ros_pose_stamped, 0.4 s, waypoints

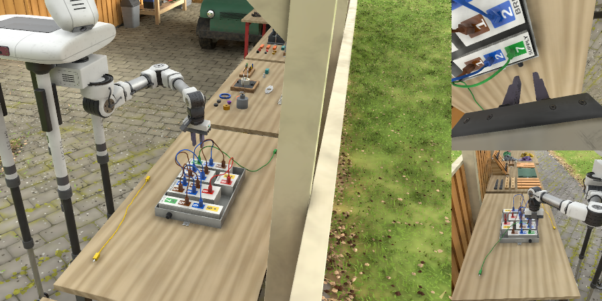R 624 125 124, -1 16 -99, -100 9 2, 26. Base. Camera 1195 -1470 1026, -24 84 -48, 96 28 2
pose: {position: {x: 0.6244, y: 0.1253, z: 0.1242}, orientation: {x: -0.672, y: 0.736, z: 0.062, w: 0.052}}
gripper: {position: 0.0257}
base: {forward: 0.0000, left: 0.0000, turn_left: 0.000}

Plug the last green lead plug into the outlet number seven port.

pose: {position: {x: 0.6394, y: 0.1517, z: 0.1257}, orientation: {x: -0.820, y: 0.572, z: 0.020, w: -0.005}}
base: {forward: 0.0001, left: 0.0001, turn_left: 0.000}
